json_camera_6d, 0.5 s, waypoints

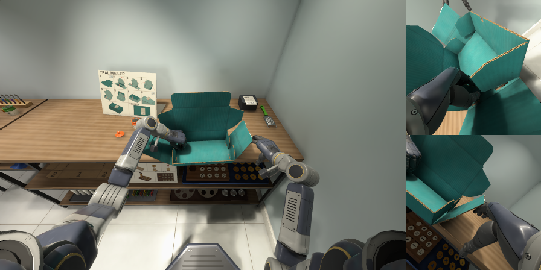R 243 81 644, -12 30 95, -23 -94 26, 96, tips 15 -10 124, 21 103 125, 4 103 125, -13 104 122, -28 103 103. L -126 70 753, 0 54 84, -99 9 -6, 0, tips 19 -41 123, 21 -54 124, 3 -49 124, -11 -45 121, -27 -48 109. Base. Head 0 45. Camera 596, 0 -71 -70
{"right": {"position": [0.243, 0.081, 0.644], "rotation": [-0.965, 0.188, -0.185, -0.233, -0.936, 0.263], "gripper": 0.096, "thumb": [0.015, -0.010, 0.124], "index": [0.021, 0.103, 0.125], "middle": [0.004, 0.103, 0.125], "ring": [-0.013, 0.104, 0.122], "little": [-0.028, 0.103, 0.103]}, "left": {"position": [-0.126, 0.070, 0.753], "rotation": [0.103, 0.837, -0.538, -0.995, 0.087, -0.055], "gripper": 0.000, "thumb": [0.019, -0.041, 0.123], "index": [0.021, -0.054, 0.124], "middle": [0.003, -0.049, 0.124], "ring": [-0.011, -0.045, 0.121], "little": [-0.027, -0.048, 0.109]}, "base": [0.000, 0.000, 0.000], "head": [0.000, 0.779]}

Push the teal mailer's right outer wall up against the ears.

{"right": {"position": [0.158, 0.076, 0.631], "rotation": [-0.995, 0.074, -0.074, -0.090, -0.965, 0.246], "gripper": 0.096, "thumb": [0.015, -0.009, 0.124], "index": [0.021, 0.103, 0.126], "middle": [0.004, 0.104, 0.125], "ring": [-0.013, 0.104, 0.122], "little": [-0.028, 0.103, 0.103]}, "left": {"position": [-0.128, 0.082, 0.766], "rotation": [0.101, 0.831, -0.547, -0.995, 0.077, -0.066], "gripper": 0.000, "thumb": [0.020, -0.070, 0.108], "index": [0.020, -0.038, 0.118], "middle": [0.004, -0.042, 0.121], "ring": [-0.012, -0.045, 0.120], "little": [-0.027, -0.048, 0.109]}, "base": [0.000, 0.000, 0.000], "head": [0.001, 0.779]}
